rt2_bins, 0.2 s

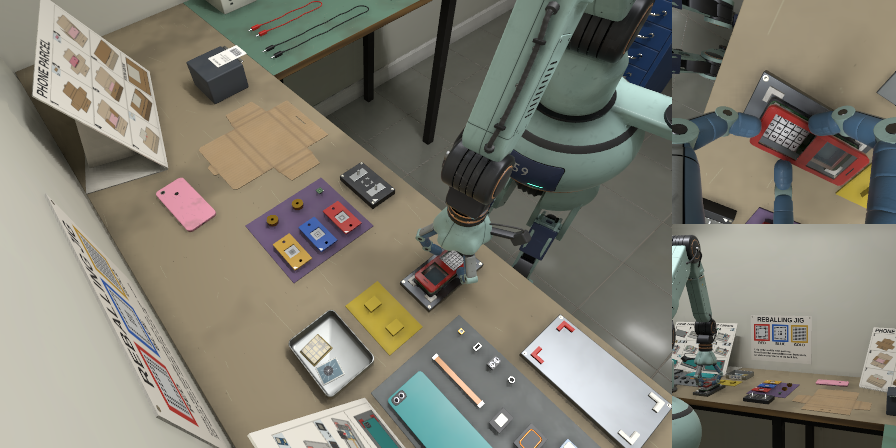R 377 6 857, -7 1 -100, 98 -18 -7, 48, tips 0 -31 134, 29 16 134, -29 16 134. Base. Camera 801 138 1548, -41 -42 -81, -65 76 -6

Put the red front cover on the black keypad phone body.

0 128 128 127 128 128 128 195 128 128 128 128 128 128 128 128 128 128 128 128
